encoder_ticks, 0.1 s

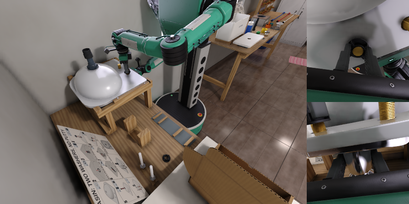R joints -22 -6 -12 108 16 11 -25, 514 -126 174, 99 8 12, 8 -100 -1, 44. L joints 80 9 -93 95 79 -87 51, 507 -75 256, 0 0 -100, -58 -81 0, 26. Torso joints 704. Base. Camera 879 667 751, -43 -56 -70, -76 65 -5
1800,1980,1915,3275,2229,2168,1759,44,2958,2148,989,3130,2952,1063,2632,26,704,0,0,2048

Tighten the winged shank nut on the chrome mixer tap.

1800,1979,1915,3278,2228,2171,1758,25,2966,2149,978,3133,2958,1074,2320,20,705,0,0,2048
